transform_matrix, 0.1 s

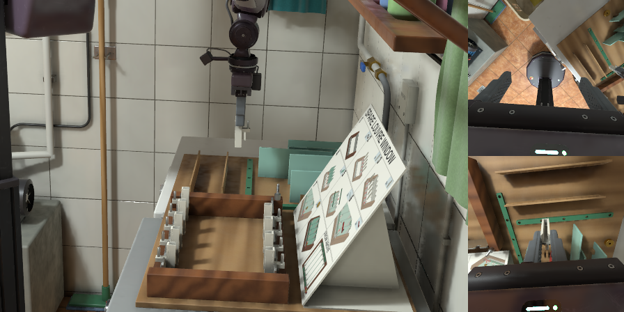R 404 -310 186, 0 0 -100, 71 71 0, 13. L 482 35 479, 0 0 -100, 0 -100 0, 110. Base. Camera -783 -1547 669, 65 69 -32, 73 -68 4
right matrix: -0.708 0.706 0.001 0.404 0.706 0.708 0.004 -0.310 0.002 0.004 -1.000 0.186; gripper: 0.013
left matrix: 1.000 -0.001 -0.002 0.482 -0.001 -1.000 0.002 0.035 -0.002 -0.002 -1.000 0.479; gripper: 0.110
base: 0.000 0.000 0.000

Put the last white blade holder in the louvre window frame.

right matrix: -0.709 0.706 -0.001 0.378 0.706 0.709 0.000 -0.362 0.001 -0.001 -1.000 0.186; gripper: 0.000
left matrix: 1.000 0.000 -0.003 0.482 0.000 -1.000 0.002 0.036 -0.003 -0.002 -1.000 0.479
